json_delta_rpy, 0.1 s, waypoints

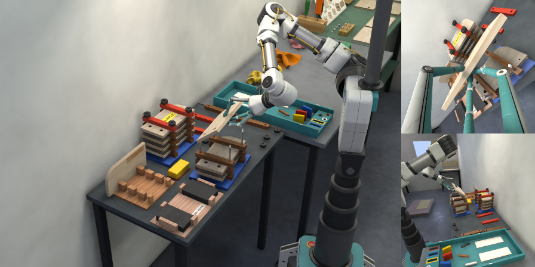R 509 -27 265, 76 -20 -62, -60 15 -79, 8, tips 0 -14 194, 3 8 194, -4 8 194. Base. Camera 239 1747 1437, 17 -80 -57, -98 -21 0

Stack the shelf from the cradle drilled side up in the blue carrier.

{"arm": {"position": {"x": -1.0, "y": 1.3, "z": 0.4}, "rotation": {"roll": -0.1, "pitch": 0.4, "yaw": -0.3}, "grip": 0.24, "thumb": {"thumb_x": 0.0, "thumb_y": 30.8, "thumb_z": -13.2}, "index": {"index_x": -31.8, "index_y": -24.5, "index_z": -22.0}, "middle": {"middle_x": 31.9, "middle_y": -24.4, "middle_z": -21.8}}, "base": {"forward": 0.0, "left": 0.9, "turn_left": 0.0}}
